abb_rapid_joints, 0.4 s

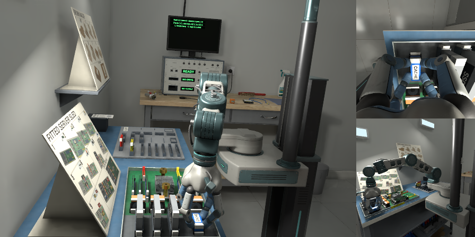R joints 0 -78 54 56 5 70 118, 348 503 34, 3 1 -100, 71 -71 2, 34, tips 0 -26 156, 26 0 157, 0 26 157, -26 0 156. Torso joints 570. Base. Camera 513 1277 486, -12 -97 -22, -99 11 7
MoveAbsJ [0.5,-78.5,54.0,55.5,5.1,69.7,118.3], vmax, fine, tool0;
g_MoveTo 33.7;
Set_thumb [0.0,-26.4,156.0];
Set_index [25.8,0.0,157.0];
Set_middle [0.0,26.3,156.5];
Set_ring [-25.9,0.0,155.9];
Set_torso [569.9];
Set_base [0.0,0.0,0.0];

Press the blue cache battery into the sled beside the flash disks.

MoveAbsJ [0.6,-78.6,54.1,55.6,5.1,69.5,118.3], vmax, fine, tool0;
g_MoveTo 44.4;
Set_thumb [0.0,-31.5,156.2];
Set_index [30.3,0.0,157.2];
Set_middle [0.0,31.1,156.8];
Set_ring [-30.9,0.0,156.1];
